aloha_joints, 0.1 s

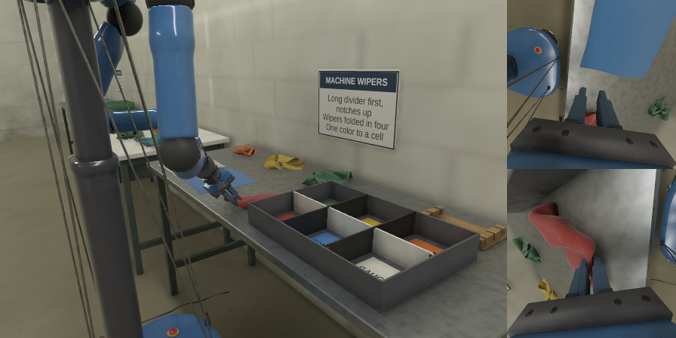R joints -61 -22 101 -37 -64 -16, 315 -39 36, 62 0 -79, -79 0 -62, 12. L joints -29 -38 129 -10 -74 -60, 268 153 113, 35 -1 -94, 94 -1 35, 22. Torso joints 816. Base. Camera -264 -1117 512, 50 82 -29, 85 -53 -5
[-0.507, -0.656, 2.258, -0.170, -1.291, -1.049, 0.23, -1.068, -0.387, 1.763, -0.646, -1.111, -0.286, 0.13, 0.816, 0.000, 0.000, 0.000]

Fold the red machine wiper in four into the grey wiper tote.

[-0.491, -0.655, 2.259, -0.159, -1.290, -1.066, 0.23, -1.065, -0.387, 1.771, -0.643, -1.115, -0.294, 0.09, 0.816, 0.000, 0.000, 0.000]
